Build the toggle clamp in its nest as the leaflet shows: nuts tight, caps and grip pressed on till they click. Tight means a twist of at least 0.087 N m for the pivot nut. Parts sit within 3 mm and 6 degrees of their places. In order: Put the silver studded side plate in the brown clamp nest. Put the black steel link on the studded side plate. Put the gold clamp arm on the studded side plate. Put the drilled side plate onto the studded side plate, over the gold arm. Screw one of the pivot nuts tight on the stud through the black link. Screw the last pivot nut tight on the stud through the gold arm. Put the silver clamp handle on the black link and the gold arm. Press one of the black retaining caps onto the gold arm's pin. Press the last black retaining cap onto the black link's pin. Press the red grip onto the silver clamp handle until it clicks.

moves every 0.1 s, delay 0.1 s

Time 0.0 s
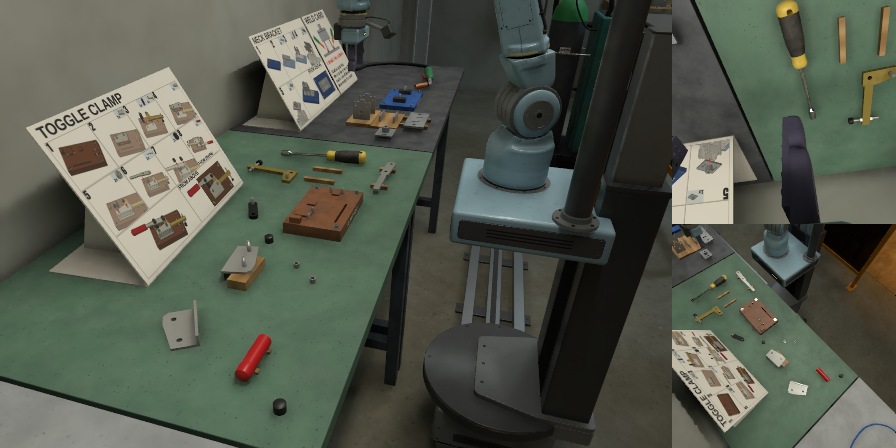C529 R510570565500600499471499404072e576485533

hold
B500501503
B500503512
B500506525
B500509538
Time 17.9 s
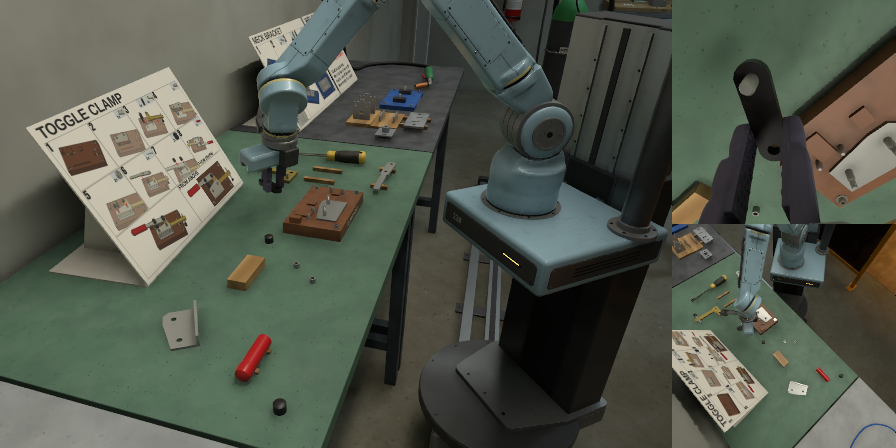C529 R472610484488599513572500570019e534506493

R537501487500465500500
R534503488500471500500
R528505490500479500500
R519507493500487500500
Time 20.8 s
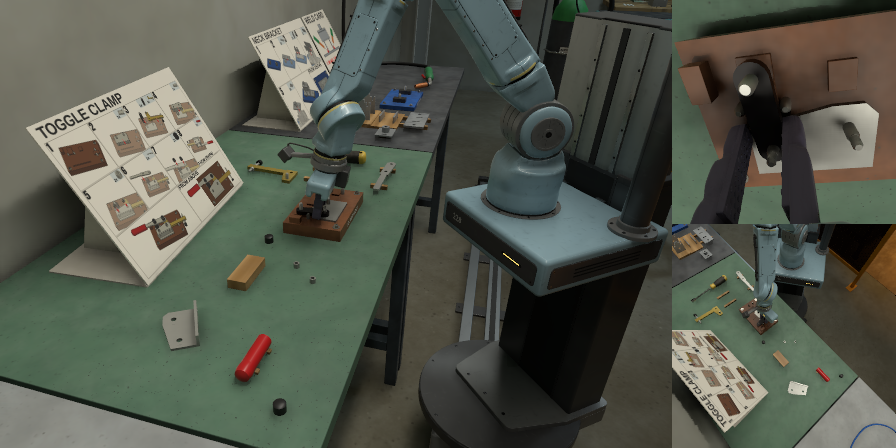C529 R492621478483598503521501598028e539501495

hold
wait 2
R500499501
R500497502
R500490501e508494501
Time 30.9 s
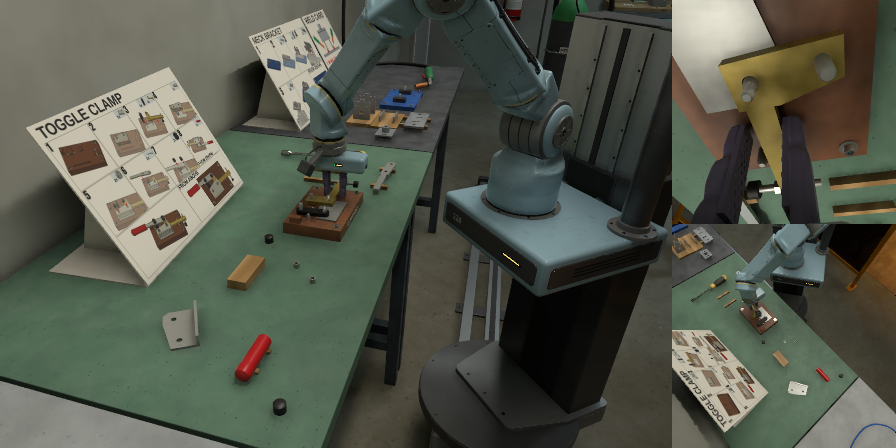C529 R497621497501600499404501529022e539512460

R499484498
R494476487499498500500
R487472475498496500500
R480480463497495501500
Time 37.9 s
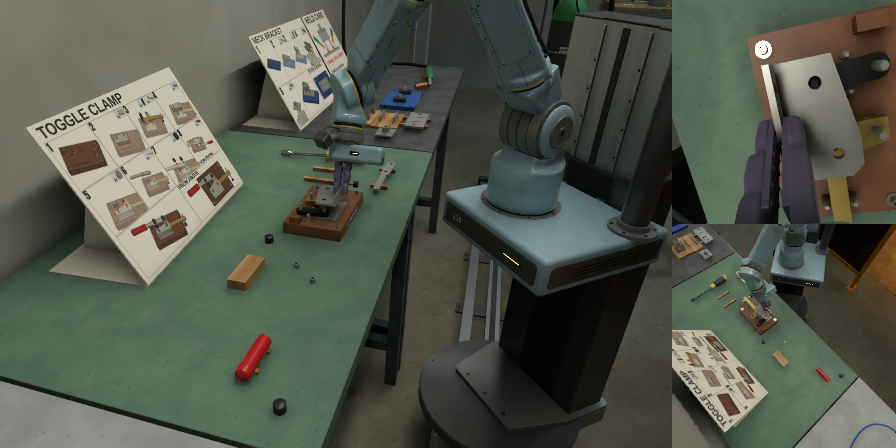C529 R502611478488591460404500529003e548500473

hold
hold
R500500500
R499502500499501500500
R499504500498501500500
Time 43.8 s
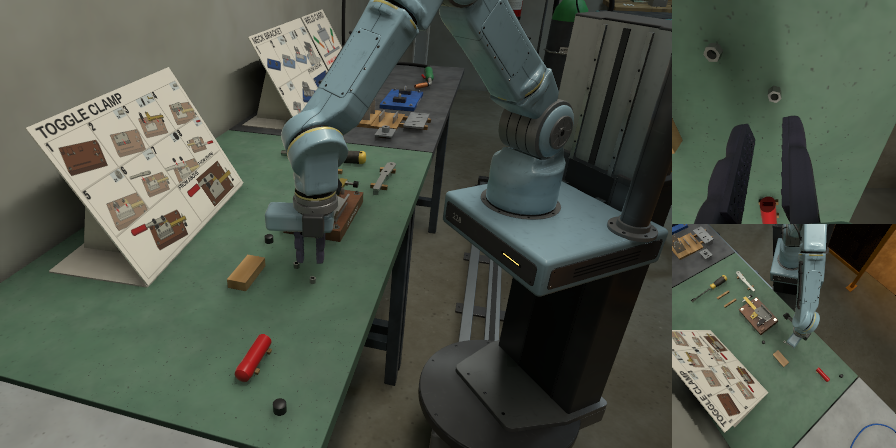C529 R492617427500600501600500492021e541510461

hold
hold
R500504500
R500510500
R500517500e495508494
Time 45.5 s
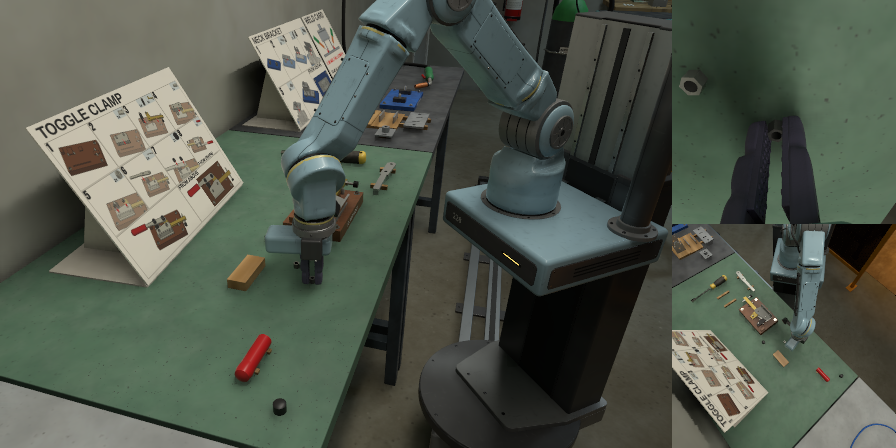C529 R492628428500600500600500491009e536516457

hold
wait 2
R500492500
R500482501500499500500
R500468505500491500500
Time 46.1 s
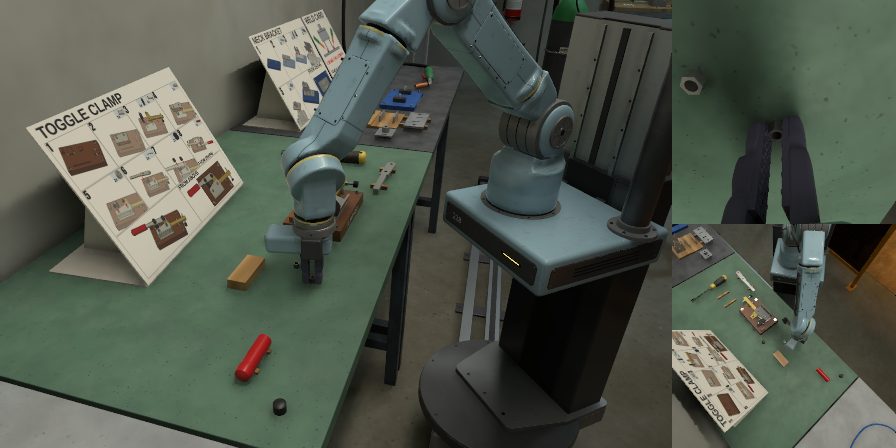C529 R492626428500600500600500491009e538514459

R500459512500482500500
R500463526500473500500
R500473538500467500500
R500486545500464499500
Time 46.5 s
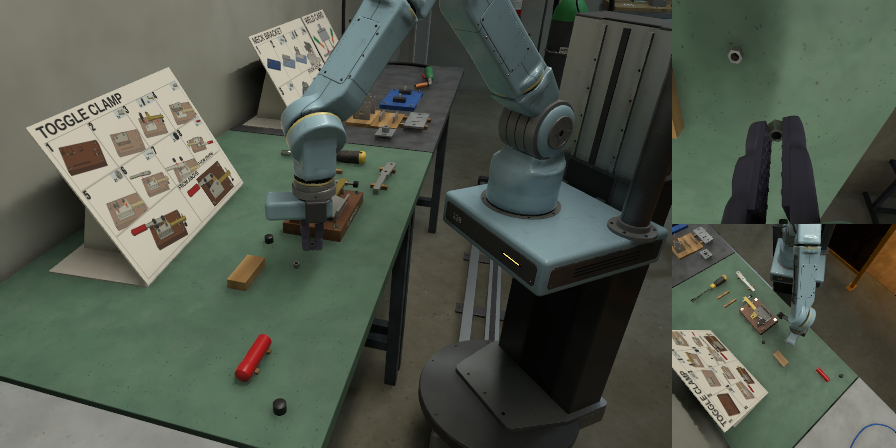C529 R492612433500600500599500516009e542506467

R500495548500462499500
R500499549500461500500
R500500549500461500500
R500500550500463500500
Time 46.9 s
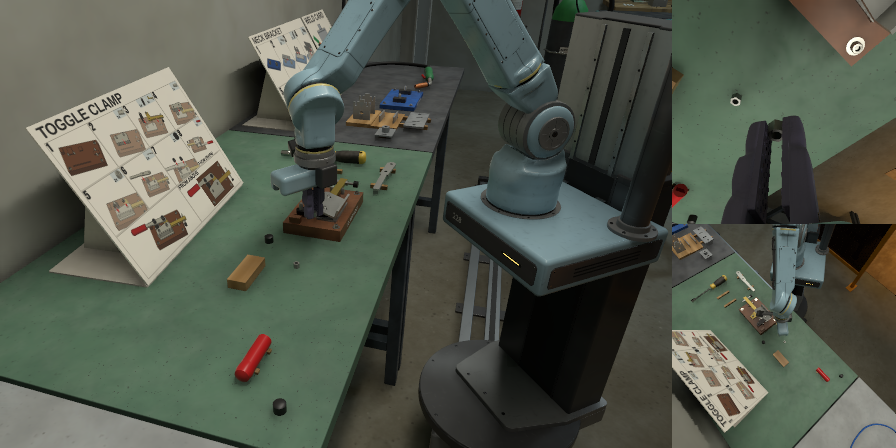C529 R491608454500600500575500567009e542501484

R500500549500466500500
R500501544500473499500
R500503537500480499500
R500506525500488500500
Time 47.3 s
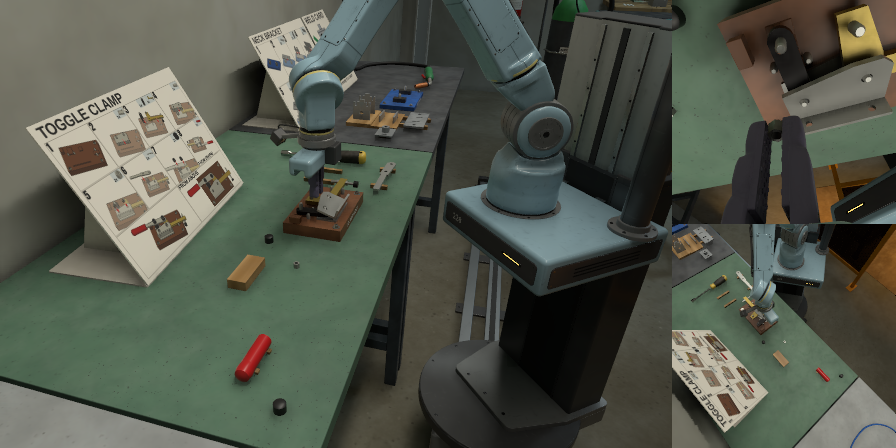C529 R491608475500600500533500594009e542499500

R501506514500494500500
R500504505501497500500
hold
R500500500
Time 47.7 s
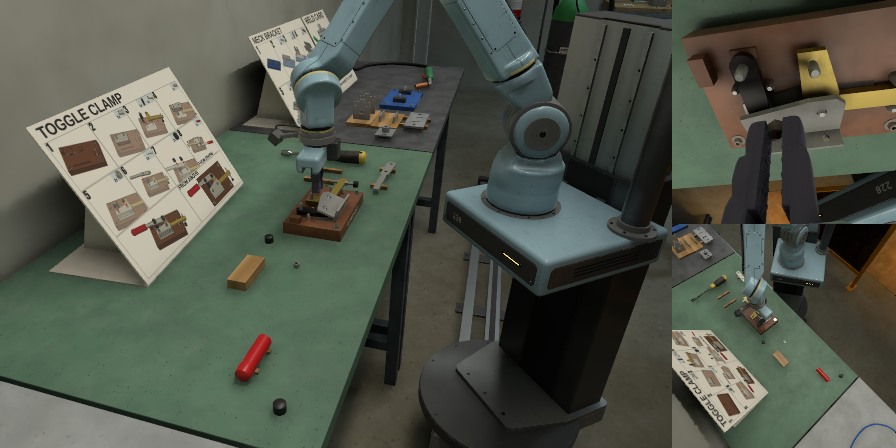C529 R491610482500600501521499598009e541500504

hold
hold
R502500496
R505501492499500500500
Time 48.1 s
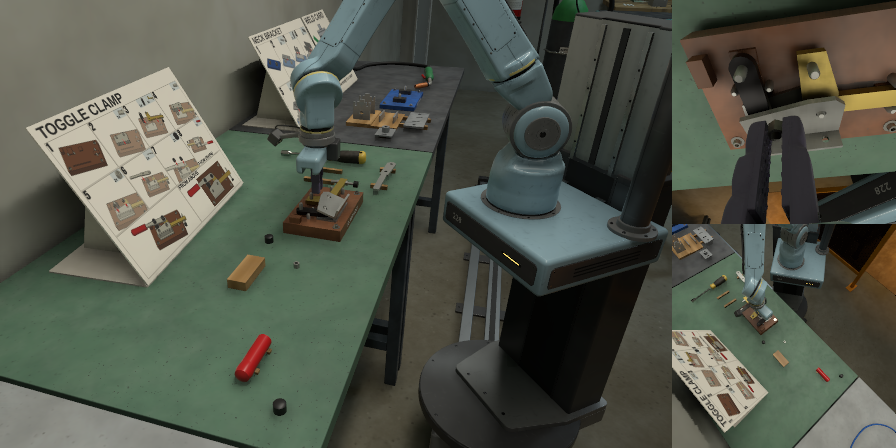C529 R491610482500600501521499598009e541500504

R508504488
R508508487
R506509491
R502508496e496503495
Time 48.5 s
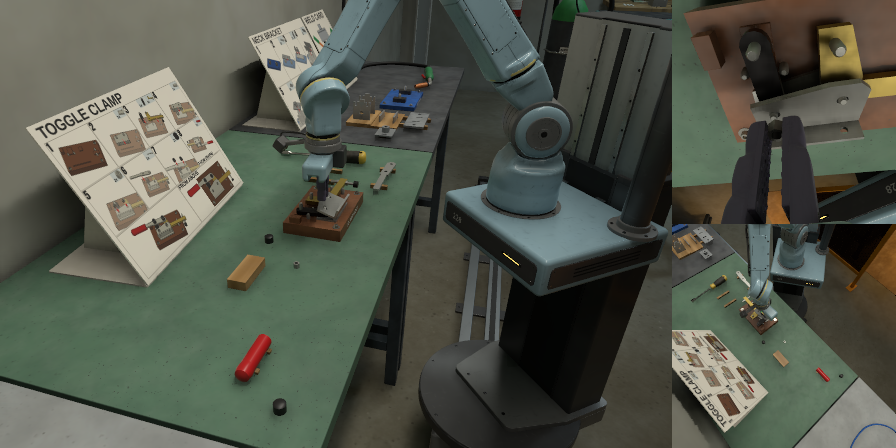C529 R494613477500600500521500598009e541500501

R501504499499500499500e498502497
hold
R500500500
hold
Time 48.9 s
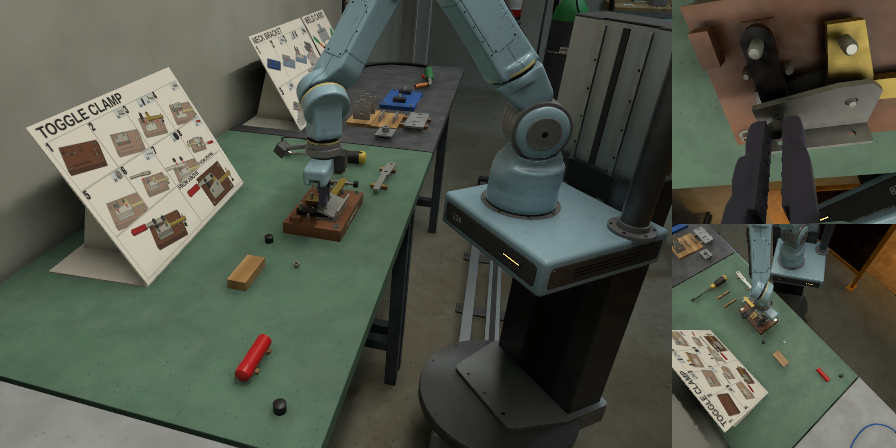C529 R495614476501600499521500598009e540501501

hold
R500502500
R500503500
R500504500
R500503500
R500503500
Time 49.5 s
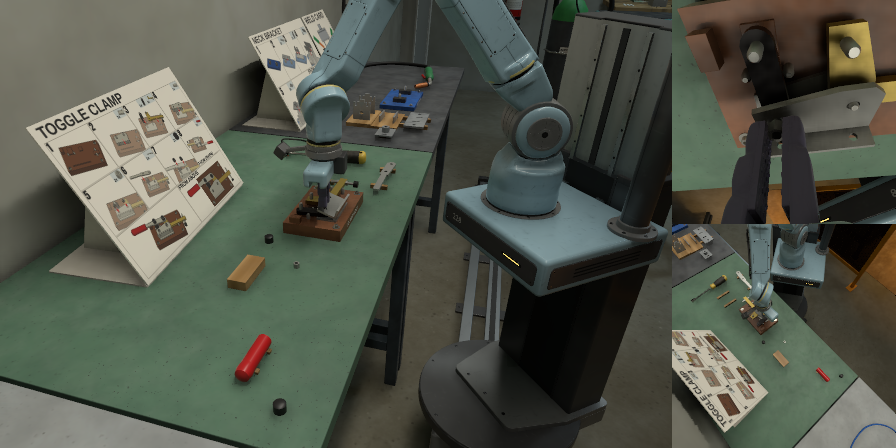C529 R495615476501600499521500598009e539501500

R500503500
R500504500
hold
R500500500
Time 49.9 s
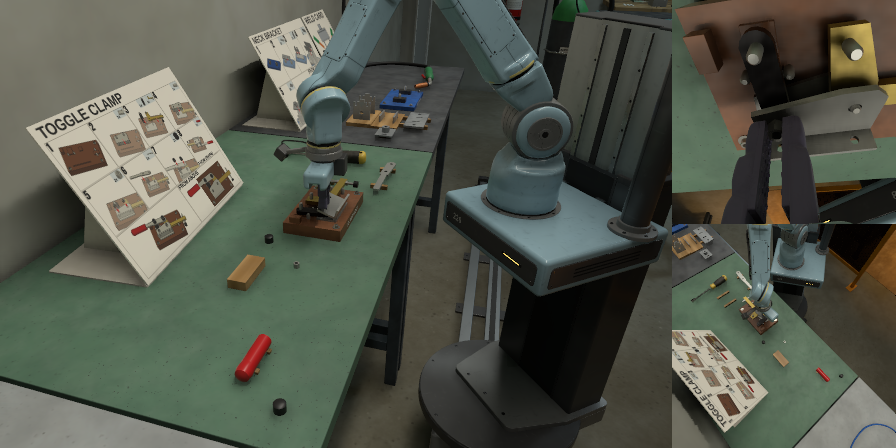C529 R495616476501600499521501598009e539501500

hold
hold
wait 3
R500499501
R500498501
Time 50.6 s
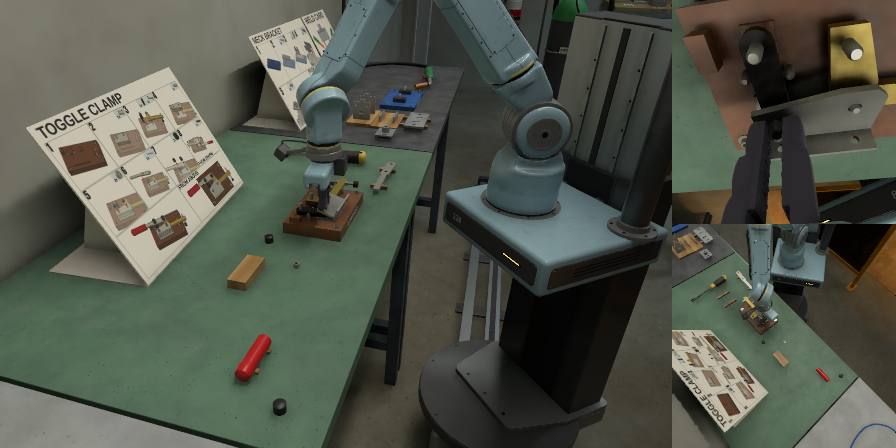C529 R495616476501600499521500598009e539501500

R500497500
R501498499500499499500
R502500499
R501502500
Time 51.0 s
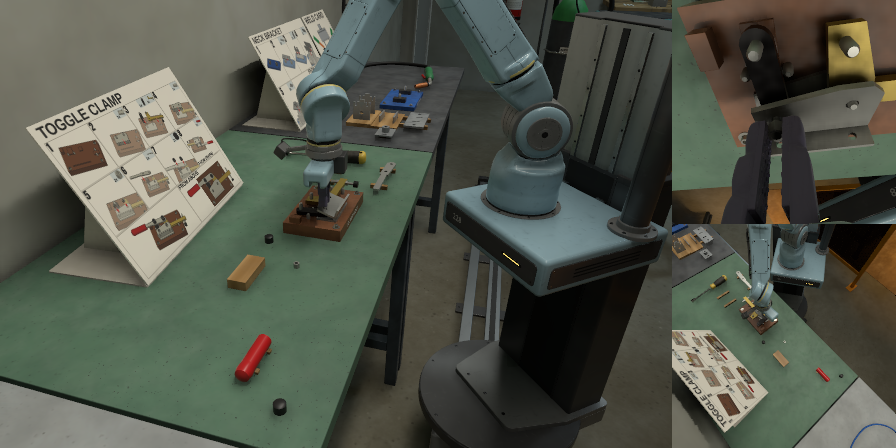C529 R495615476501600499520500598009e540501501

R500502500500500499500
R500503500
R500503500
R500503500
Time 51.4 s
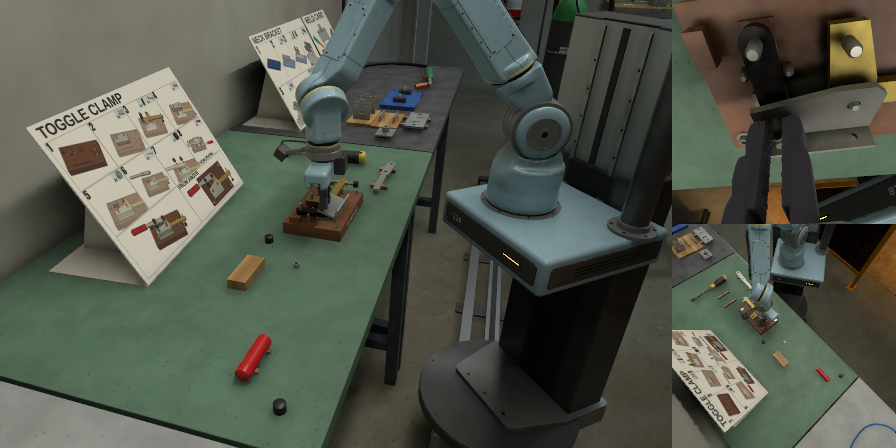C529 R495616476503600499520500598009e539502501

R500503500
R500503500
R500502500
hold
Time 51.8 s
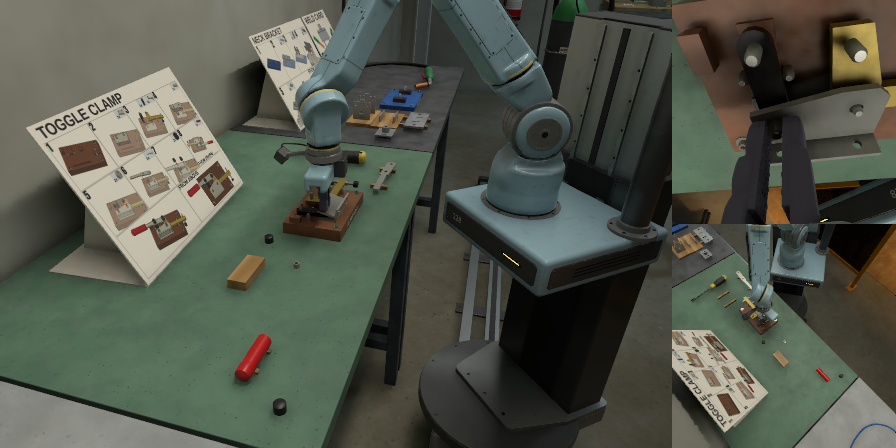C529 R495617476503600499520500598009e538502501

hold
R501501500500510500500
R501501500501522500500
R502501500501535500500
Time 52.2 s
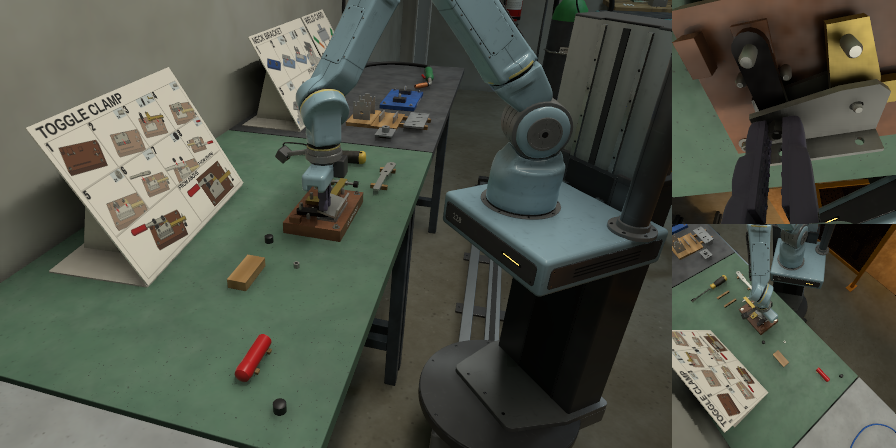C529 R495617476502600499530500595009e538502500

R502502499502546500500
R502502499502553499500
R502502499502556499500
R501502499502557499500
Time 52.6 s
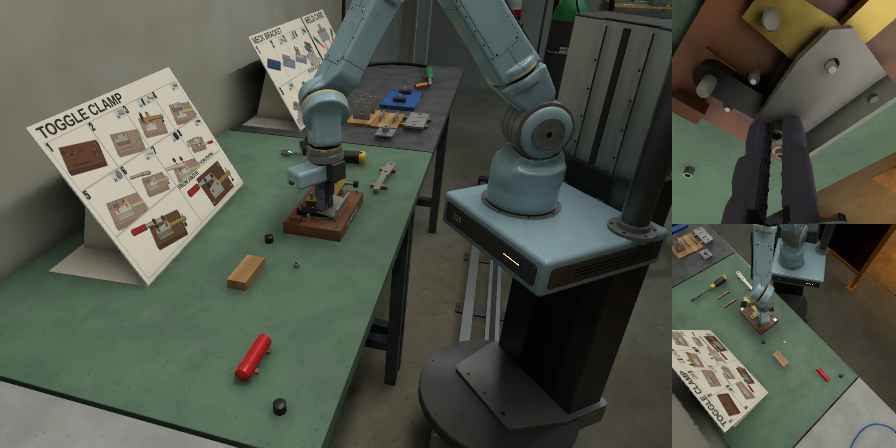C529 R496617476502600499584499554009e540501494

R501502498502557499500
R501502498503557499500e504501473
R500502499503557499500
R500502499502557499500
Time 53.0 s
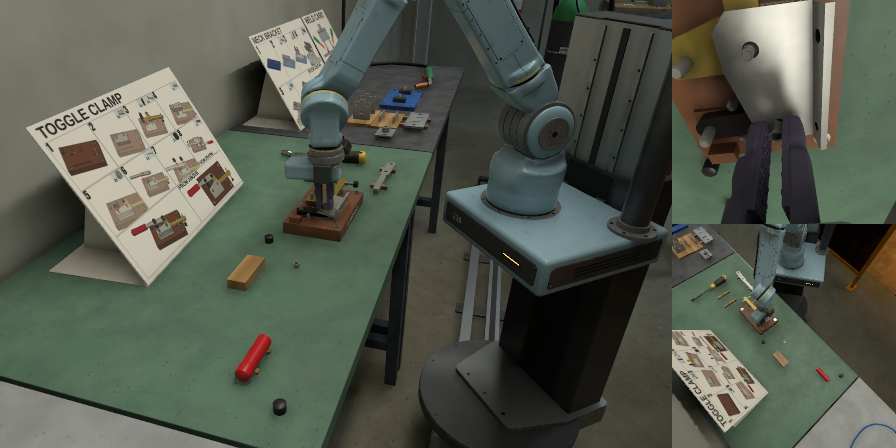C529 R496617475502600499596498473009e542501485

R500502499502557499500
R499502499502556499500
R499502500502557499500
R499502500501557499500
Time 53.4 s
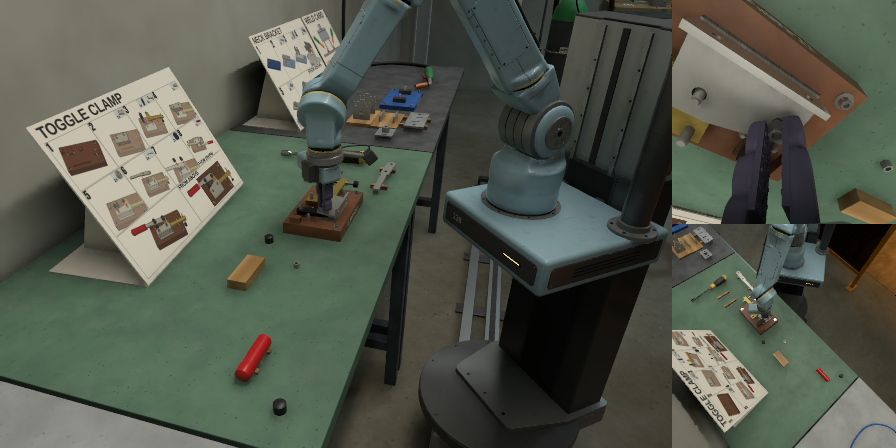C529 R495617474502600499543499410009e544502476

R499502500502557499500e503508473
R499502501502557499500
R499502501502557499500
R499502502502557500500
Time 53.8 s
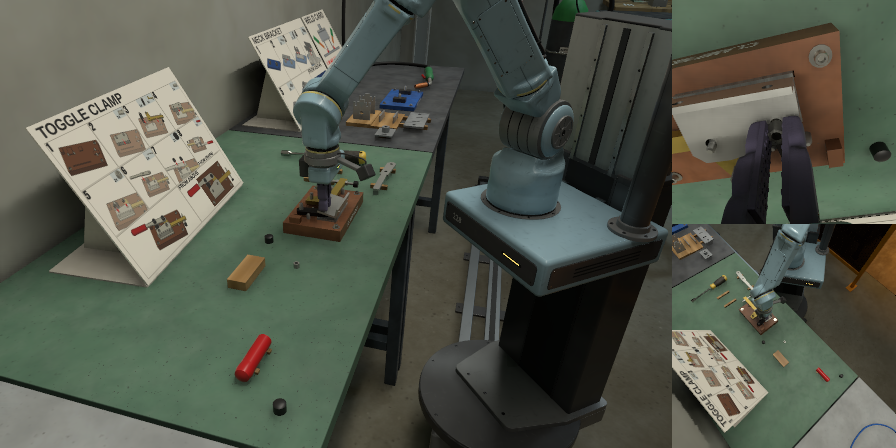C529 R494617474502600499461500408009e545505465

R499502502502557500500
R500502503502557499500e502516471
R500501503502556499500
R501501503502557500500
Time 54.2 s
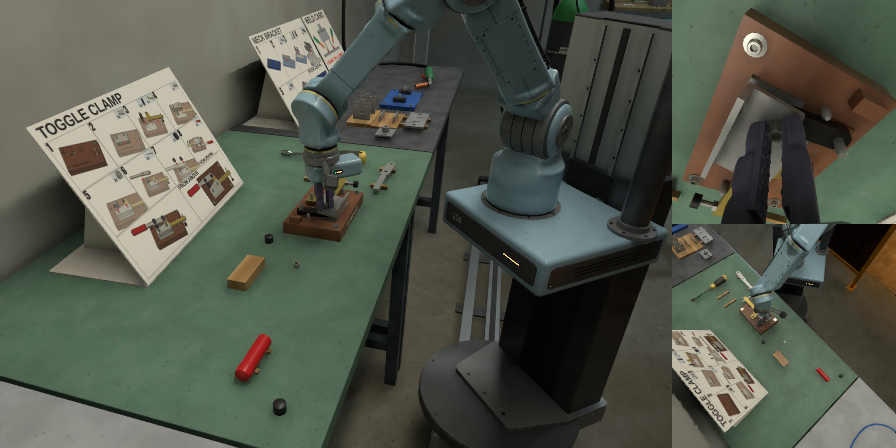C529 R494617475502600499405502469009e547510454

R501501503502557500500
R502501503501557499500
R502501503501557500500
R502501502502556500500e502527471
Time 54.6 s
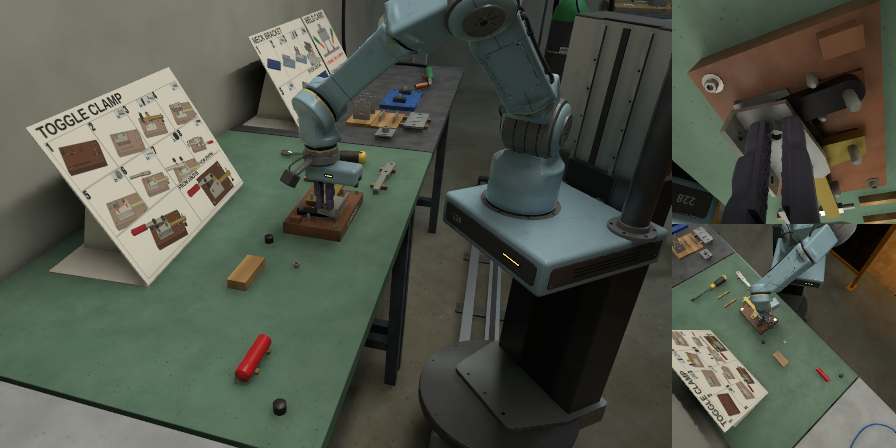C529 R494617476502600499414502550009e548517443

R503501502502557499500
R503501502502557499500
R503501501502556500500
R503501501502555500500
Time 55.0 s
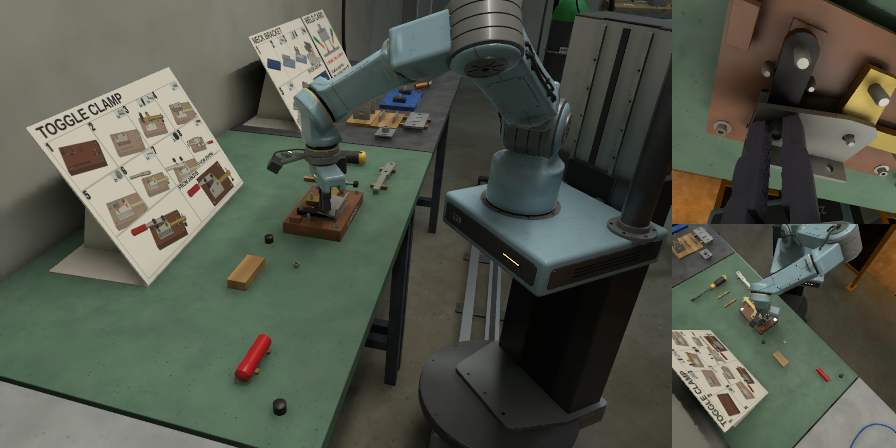C529 R495617476503600499481501598009e549529432

R503501501502552500500
R502501501502541500500
R502501501501528500500
R501501501501515500500
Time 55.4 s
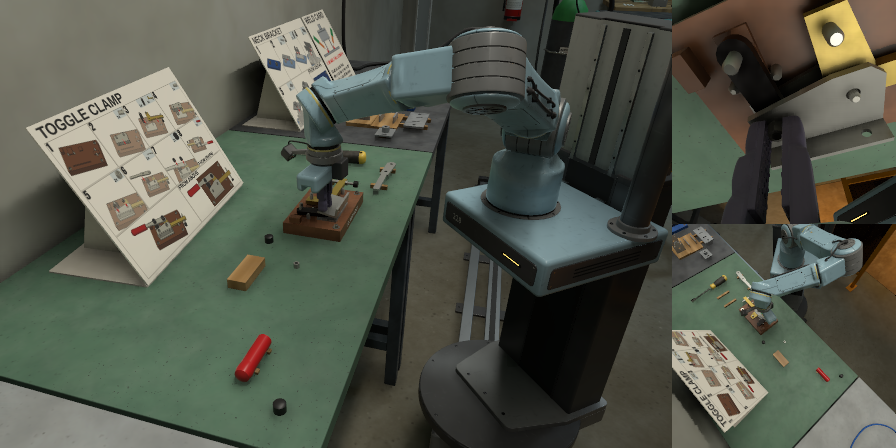C529 R495617476502600499547500588009e549540424

hold
R501501501
hold
R500500500500500500500
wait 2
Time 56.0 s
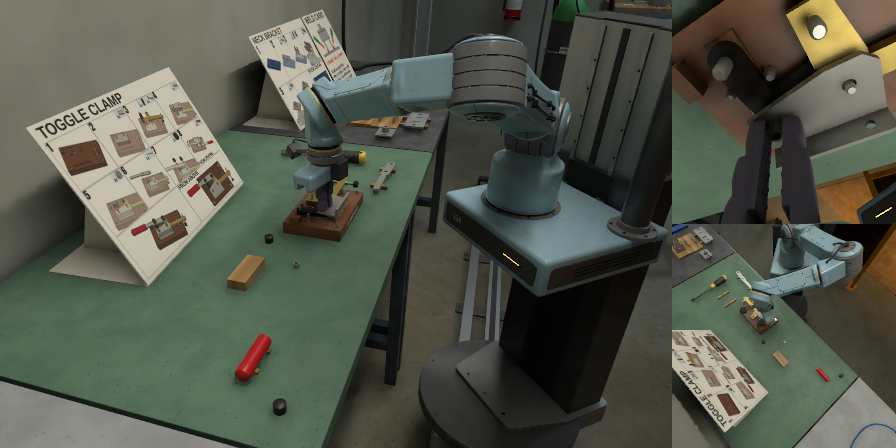C529 R495617476502600499554500584009e549542423

hold
R500500500500500500514
R501501500500500500509
hold
R501501500501500499500
R500501501501499499500
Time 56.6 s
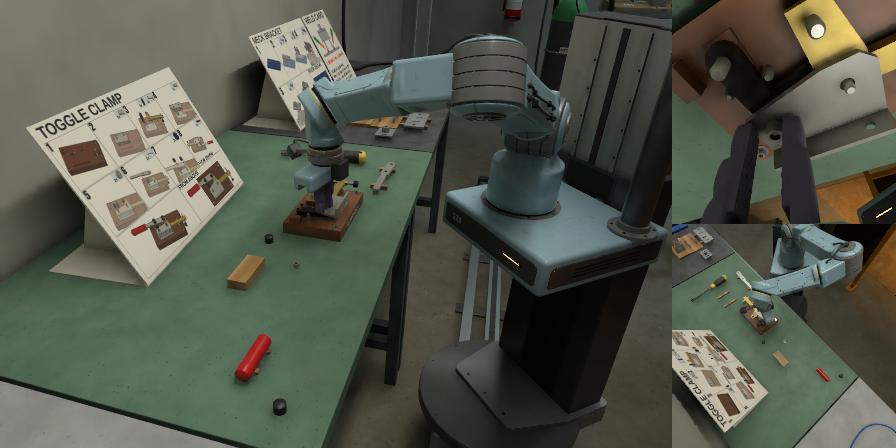C529 R496618476502600499554500584018e549542423

R500500502500492500500
R501499504499482500500
R500499504499467500500
R498500502499455500500
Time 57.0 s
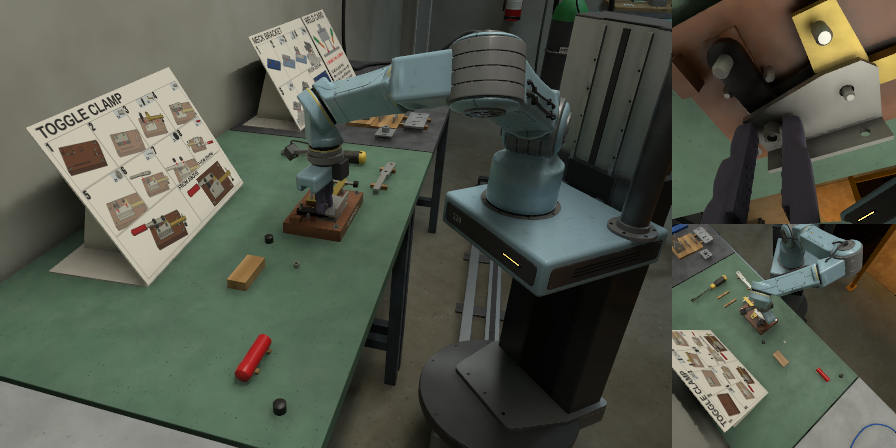C529 R496618477502600499543499590018e549540424

R496500500498447500500
R495500499498444500500
R495500499499444500500
R496499498499444500500
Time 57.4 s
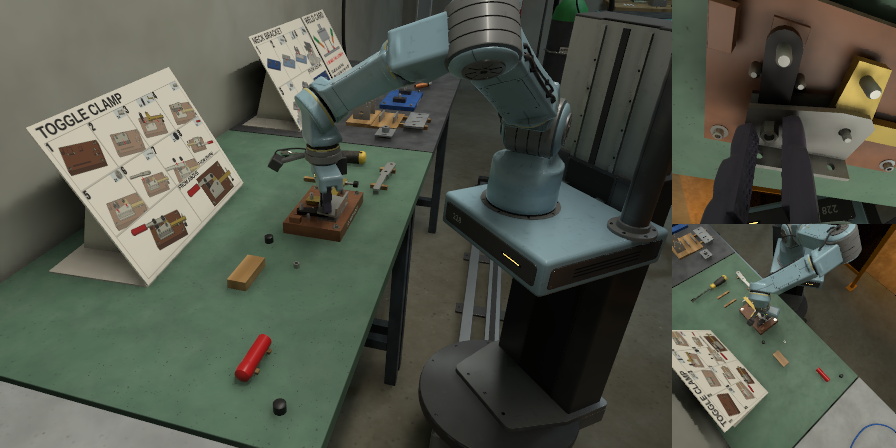C529 R494618477502600499469501595018e548528433

R497499497498444500500
R497500496498444500500
R498500496499443499500
R499500496499443499500e498484523
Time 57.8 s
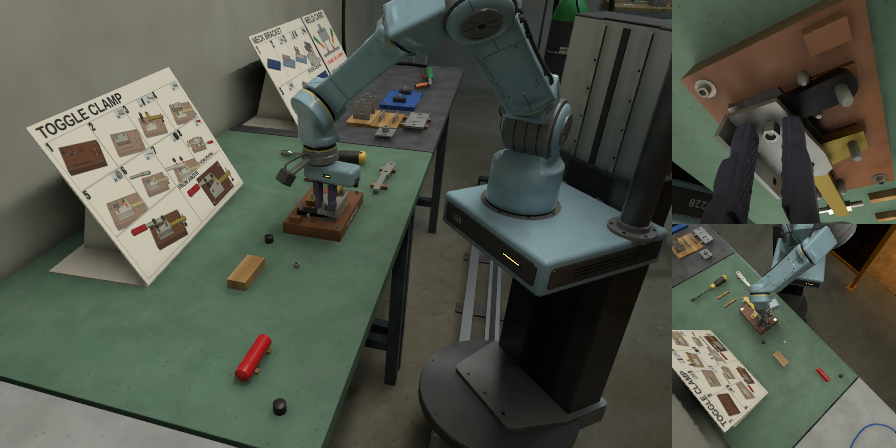C529 R493618476502600499408502539018e547517444

R500500495498443500500e498485523
R501500495498444500500
R502500496499444500500
R503500497499444500500
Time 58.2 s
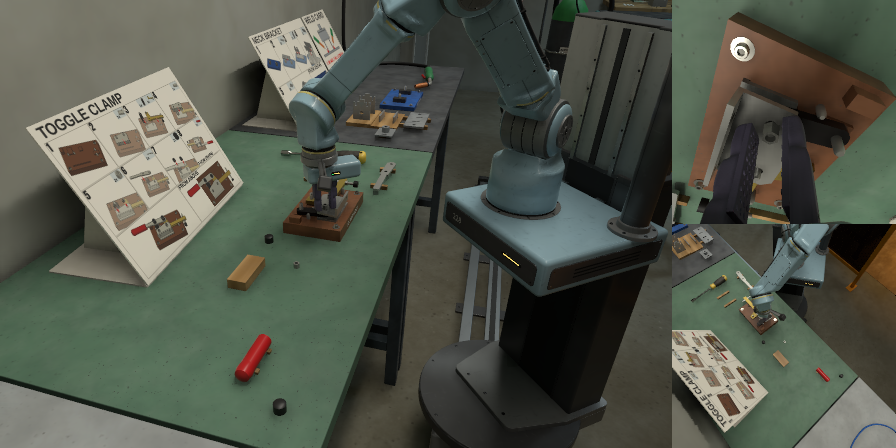C529 R493618474502600499410502456018e546510454

R504500497498444500500
R504500498498444500500
R504500499499443500500
R505499500499443500500
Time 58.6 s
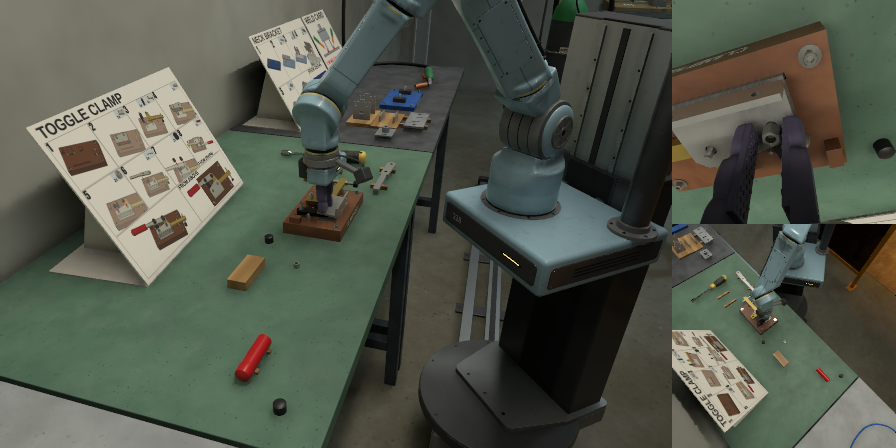C529 R494618473502600499474500404018e545505466

R504500501498444500500
R504500502498444500500e498495521
R504500503499444500500
R504499503499444500500
